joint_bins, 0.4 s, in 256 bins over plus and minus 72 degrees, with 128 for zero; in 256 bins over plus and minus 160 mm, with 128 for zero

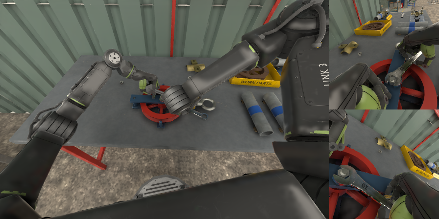R joints 113 25 -123 129 -114 94 -36, 403 -153 51, 8 -7 -99, 76 -64 11, 17, tips 17 24 106, 17 70 107, 7 43 74, -10 40 66, -22 39 59. L joints 63 15 -51 72 92 -81 -12, 484 -35 67, -43 -20 -88, -38 92 -2, 0, tips 21 -43 81, 19 -39 121, 6 -44 75, -10 -40 66, -22 -39 60. Torso joints 379. Base. Head -10 53. Camera 91 -13 479, 59 -11 -80, -18 -98 0

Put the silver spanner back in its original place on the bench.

127 128 128 128 127 128 128 22 129 134 126 130 122 126 128 128 127 128 129 127 128 128 127 128 128 128 128 128 128 128 0 128 128 128 128 123 128 128 128 128 128 128 128 128 128 128 128 128 128 128 128 128
